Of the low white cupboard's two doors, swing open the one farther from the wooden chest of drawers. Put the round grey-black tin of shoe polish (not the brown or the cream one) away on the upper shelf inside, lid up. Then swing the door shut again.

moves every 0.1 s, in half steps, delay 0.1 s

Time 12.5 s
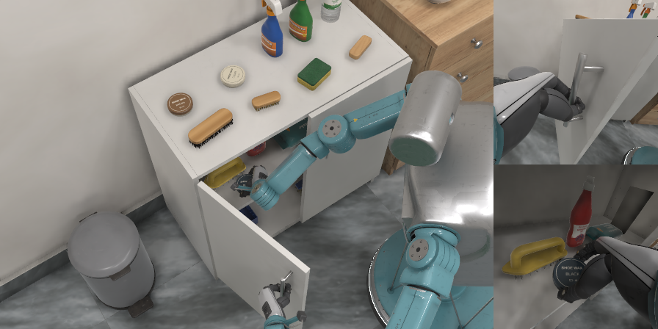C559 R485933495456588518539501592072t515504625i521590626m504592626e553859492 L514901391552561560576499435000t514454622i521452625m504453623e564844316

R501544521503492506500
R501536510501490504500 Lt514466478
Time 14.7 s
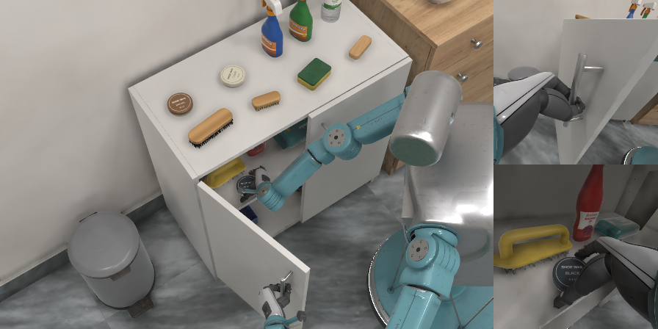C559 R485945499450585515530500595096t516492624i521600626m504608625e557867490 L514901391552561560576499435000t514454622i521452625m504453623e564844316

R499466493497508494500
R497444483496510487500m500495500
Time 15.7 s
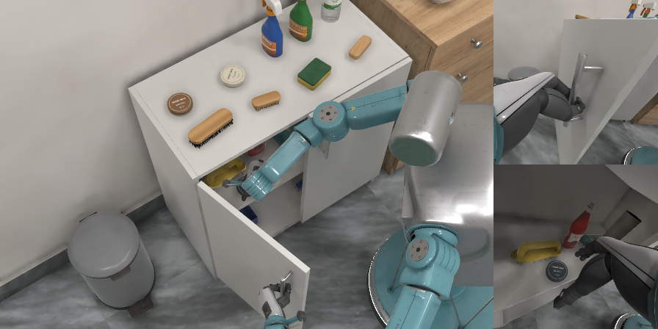C559 R488911482478597506526500596096t516491624i521602625m504603625e547847497 L514901391552561560576499435000t514454622i521452625m504453623e564844316

R552416465500474506500e493454558 L504498501
R562420472501472513500e494434557 L517498514503494500500
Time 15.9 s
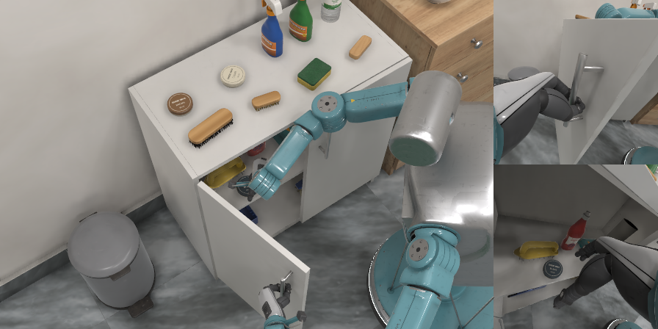C559 R492902478479598504518500598096t516491624i521602625m504603625e546842502 L514901391552561560576499435000t514454622i521452625m504453623e564844316

R568422477501472518500e496414547 L533500530506488497500
R569422482500472520500e501400541 L547500549508484494500
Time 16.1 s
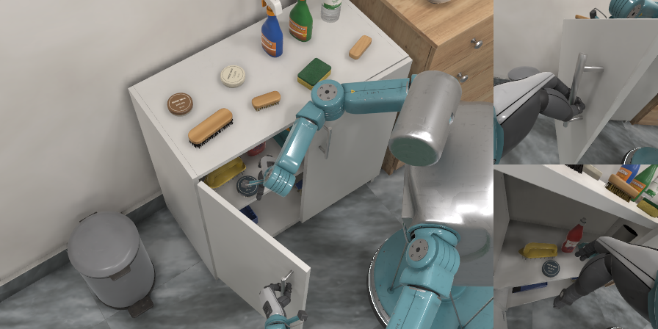C559 R498893474474596502507500600096t516491624i521602625m504603625e546836508 L515901392551560561577499436000t514454622i521452625m504453623e565844315

R565420489499474521500e508388531 L557502562510482493500
R557414497497476520500e518378524 L559502576511478494500
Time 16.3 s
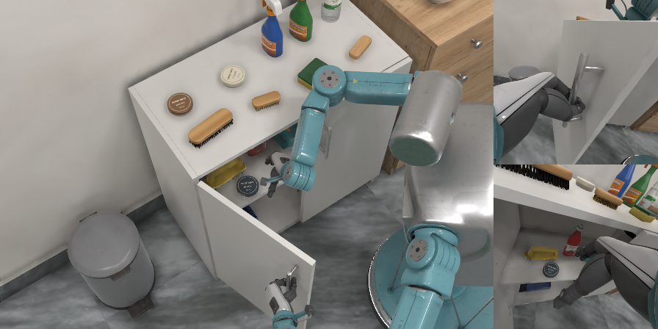C559 R505884472466594499496500600096t516491624i521602625m504603625e546825513 L519901397549558565580499440000t514454622i521452625m504453623e567843314

R545408506497478520500e530374521 L559502585511476494500
R533404513497482517500e542374523 L557504593511474494500
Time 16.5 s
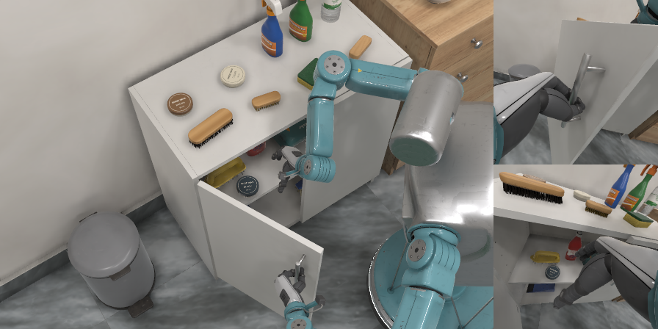C559 R511875472459591495487500599096t516491624i521602625m504603625e547813515 L525901405545554571584500446000t514454622i521452625m504453623e569843313

R523402520497486514500 L551504596513474496500
R511404525496488513500e554416540 L544502600511474497500
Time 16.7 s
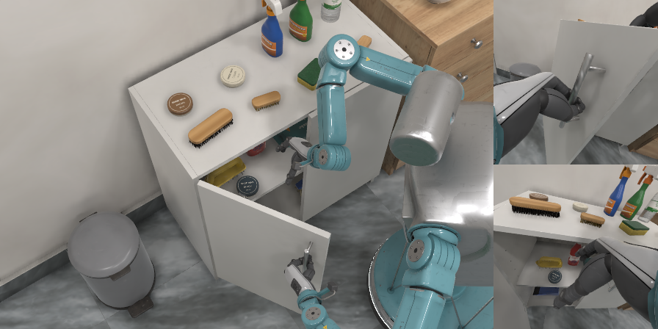C559 R515865473453588491480500598096t516491624i521602625m504603625e551800518 L531901415540550577589500454000t514454622i521453625m504453623e569845314

R501412527496490510500e558424541 L538504603511474497500
R496426524497494508500e548446534 L530504606511474497500
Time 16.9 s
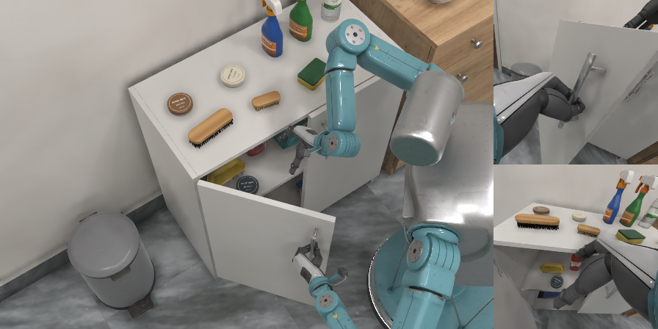C559 R516855475449585487475500597096t516491624i521602625m504603625e557791522 L536901425533546582593500463000t514454622i521453625m504453623e569851316

R497444520 L523504607511474497500
R497470511500498503500 L517504610510472499500e494610585
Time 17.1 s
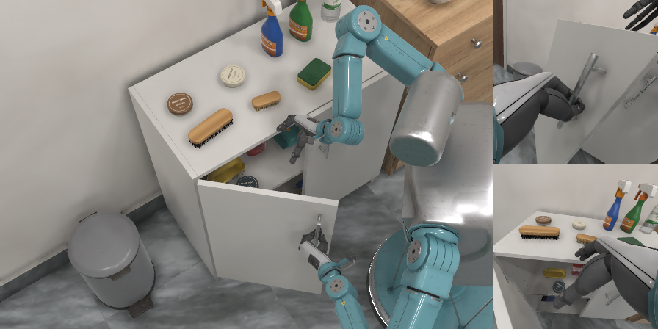C559 R516846478447583485473500596096t516491624i521602625m504603625e562784526 L539900436525543587596501472000t514454622i521453625m504453623e568861321

L510504612507472499500
R497500500500500500500 L501504612507472499500
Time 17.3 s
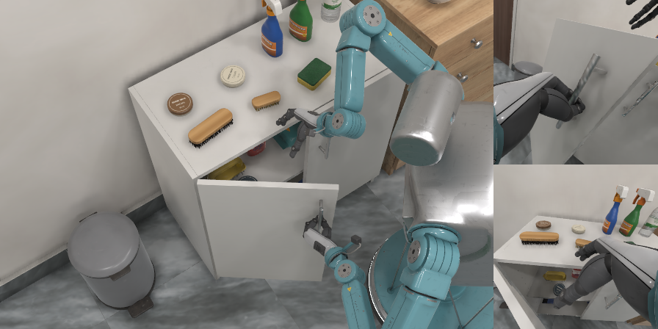C559 R516842479446583484472500596096t516491624i521602625m504603625e565783528 L541900448516540590598501482000t514454622i521453625m504453623e567872329

L494506610508472500500e518594626
L486506610507472501500i496533477
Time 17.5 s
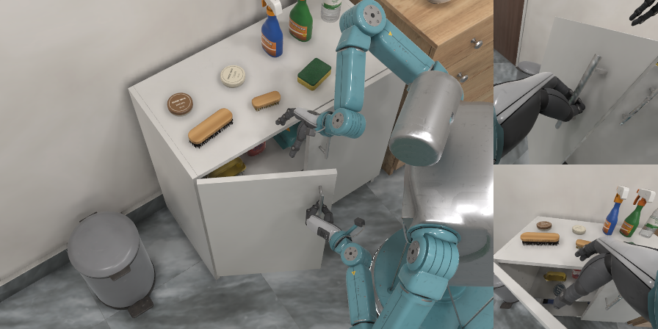C559 R515842479446583484472500596096t516491624i521602625m504603625e565783528 L541900459508538592600500492000t514454622i521453624m504453623e568883341

L479506609504474501500
L475506602503474500500e521544629
